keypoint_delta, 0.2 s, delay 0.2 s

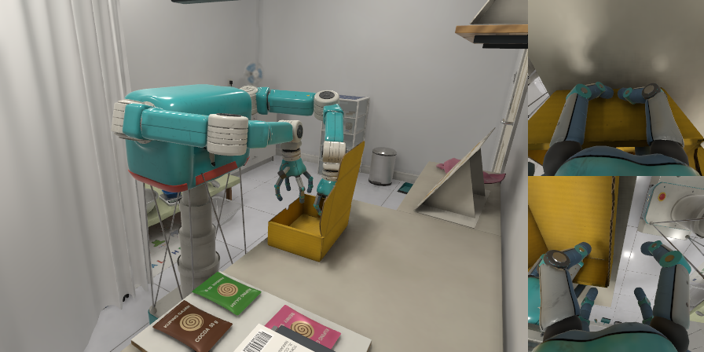R 112 437 1028, 14 99 5, -34 0 94, 89, tips 0 -51 123, 51 0 123, 0 51 123, -51 0 123. L 222 506 1013, -2 100 -8, 97 4 23, 11, tips 0 13 118, 14 0 119, 0 -12 118, -11 0 118. Base. Camera 1327, 1 34 94, 100 -2 0

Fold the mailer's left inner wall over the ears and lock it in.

R502506499499499505500499496i500500500m500500500r500500500 L500503500489500498511501503t500483489i472500479m500524482r526500480
